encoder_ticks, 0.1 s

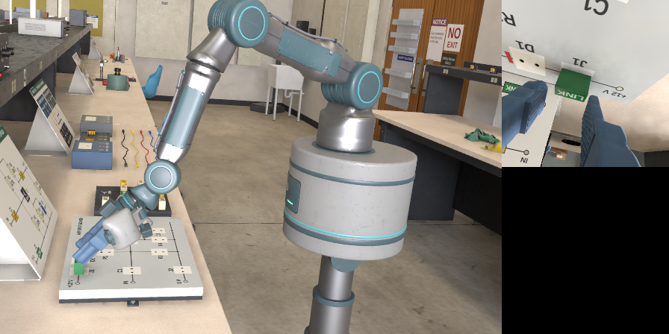R joints -30 65 94 38 -25 -17, 677 296 75, 66 8 -74, -11 99 1, 44. Torso joints 422. Base. Camera 498 1468 597, -14 -96 -24, -99 12 9
1710,2793,3122,2479,1769,1853,44,422,0,0,2048

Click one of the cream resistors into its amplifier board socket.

1713,2753,3150,2528,1774,1820,44,422,0,0,2048
